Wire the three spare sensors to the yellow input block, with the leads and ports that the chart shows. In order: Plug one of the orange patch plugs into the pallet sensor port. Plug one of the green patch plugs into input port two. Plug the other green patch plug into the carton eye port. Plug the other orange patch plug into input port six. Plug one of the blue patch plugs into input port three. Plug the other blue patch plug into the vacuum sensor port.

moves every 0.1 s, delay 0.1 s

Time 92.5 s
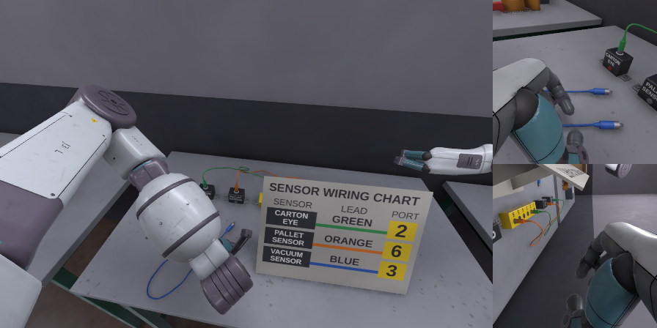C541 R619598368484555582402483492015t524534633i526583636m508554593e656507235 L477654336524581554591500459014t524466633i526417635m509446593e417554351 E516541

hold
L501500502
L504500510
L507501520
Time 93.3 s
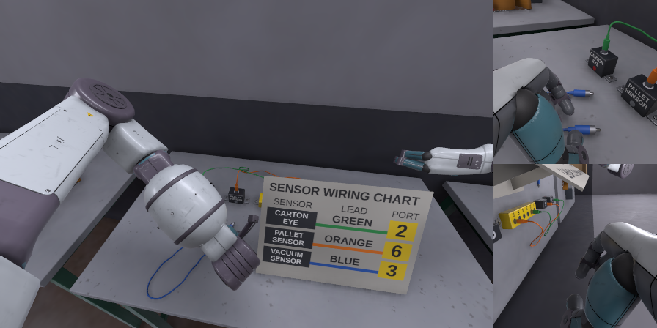C541 R619598368484555582402483492015t524534633i526583636m508554593e656507235 L482656348524581554592500460014t524466633i526417635m509446593e417551351 E516541

L502516505500500500500
L500512502
L500507500
Lt499499500i500501500
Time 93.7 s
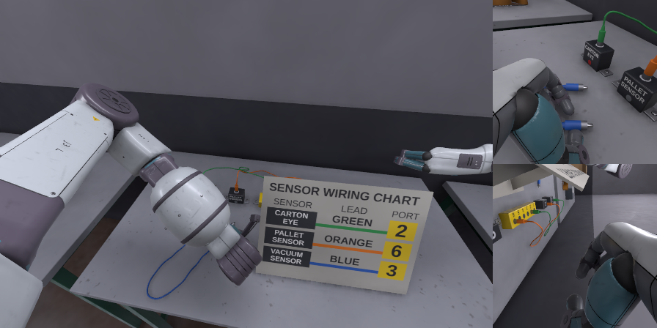C541 R619598368484555582402483492015t524534633i526583636m508554593e656507235 L483660350524580555592500460014t525466633i526418635m509446593e419554352 E516541

Lt499496501i500504501
hold
Li500504501
Lt498497500i500504500
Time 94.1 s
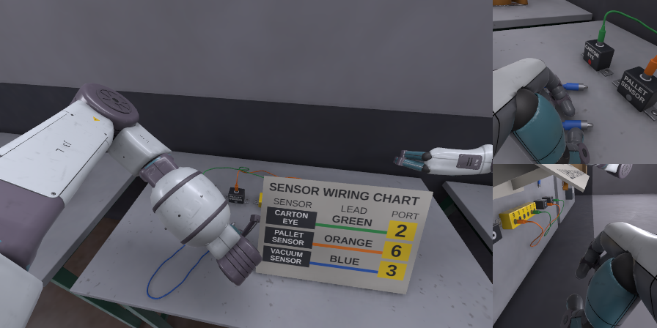C541 R619598368484555582402483492015t524534633i526583636m508554593e656507236 L483660350524580554591500460010t526463633i527421635m509446593e419554352 E516541

Li500504500
Li500504500
Lt498498501i500504501
Lt498497501i500504501
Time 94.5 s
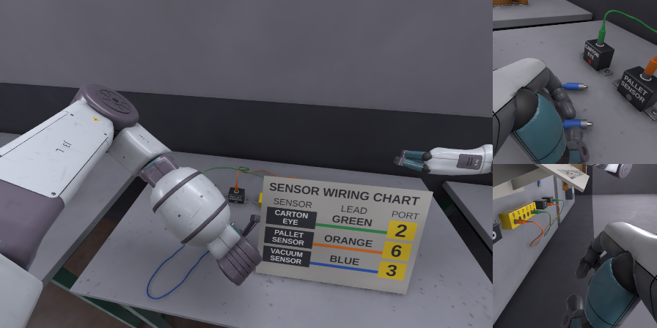C541 R619598368484555582402483492015t524534633i526583636m508554593e656507236 L483660350524580554592500460005t526461633i527426634m509446593e419554352 E516541

Li500504501
Lt498496500i500504500
Lt498501500i500500501
Lt498498499i500502499m500500499
Lt499496499i501504499m500501496
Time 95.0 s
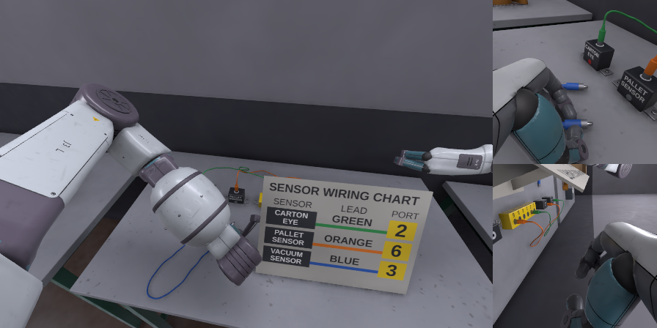C541 R619598368484555582402483492015t524534633i526583636m508554593e656507236 L483660350524580554592500460002t526460633i527429635m509446593e419554352 E516541

Lt499494498i501504498
Lm500500496
L499504501i500504499m500500496
L499500501m500500496
